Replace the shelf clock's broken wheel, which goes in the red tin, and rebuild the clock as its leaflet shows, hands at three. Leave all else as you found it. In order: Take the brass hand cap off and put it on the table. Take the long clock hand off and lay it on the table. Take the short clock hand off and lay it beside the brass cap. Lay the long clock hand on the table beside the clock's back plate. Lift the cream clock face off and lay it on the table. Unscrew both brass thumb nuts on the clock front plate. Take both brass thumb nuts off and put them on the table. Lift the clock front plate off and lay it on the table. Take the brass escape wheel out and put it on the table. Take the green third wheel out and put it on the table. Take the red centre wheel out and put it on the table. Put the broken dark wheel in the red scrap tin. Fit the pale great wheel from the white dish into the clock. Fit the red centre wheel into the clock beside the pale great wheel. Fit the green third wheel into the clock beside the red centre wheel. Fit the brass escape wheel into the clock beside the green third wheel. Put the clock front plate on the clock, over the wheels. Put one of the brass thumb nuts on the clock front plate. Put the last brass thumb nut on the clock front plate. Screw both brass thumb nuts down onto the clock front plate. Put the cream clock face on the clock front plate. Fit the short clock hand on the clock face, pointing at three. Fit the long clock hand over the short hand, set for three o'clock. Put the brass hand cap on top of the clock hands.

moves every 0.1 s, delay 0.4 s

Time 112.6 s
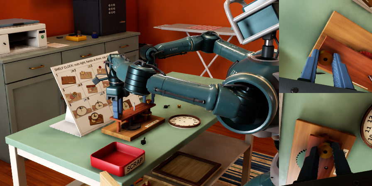C517 R510627628500600500598500518024e579568658 L479628586500600500505500600025e500570514

R500499500500446500500 L500500500500446500500e502493502
R500499499500446500500 L500500500500446500500
R500499499500446500500 L500500500500446500500
R500499499500450500500e499502500 L500500500500450500500
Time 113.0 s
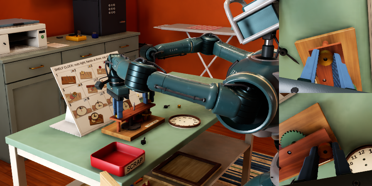C517 R510627629500600500562500578024e578570658 L479627586500600500438500578025e501568514

R499499499500469500500 L500500500500469500500
R499499499500489500500
hold
L500500500500500500500
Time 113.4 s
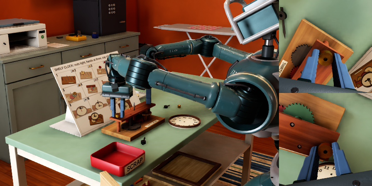C517 R510627629500600500482500598024e578572659 L479627586500600500400500505025e502566514

R500499499500500500510 L500500500500500500510
R499499498500500500508 L500500500500500500508
hold
R500501500
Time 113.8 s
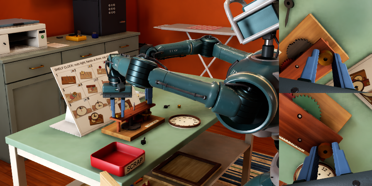C517 R510627629500600500477500597024e578572659 L479627586500600500400500501025e502565514

R501501501500504500500 L500500500500504500500
R501500501500523500500 L500500500500523500500
R500500500500544500500 L500500500500543500500e499502500
R500500500500553500500 L500500500500552500500
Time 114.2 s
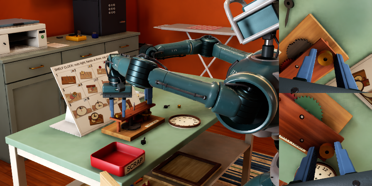C517 R510627628500600500477500597032e578572659 L479627585500600500400500501033e502565514

R500500500500554500500e501494499 L500500500499554500500
R500501500500554500500 L500501500499554500500
R500500500500554500500 L500500500500554500500e499504499
R500500500500553500500 L500500500500553499500
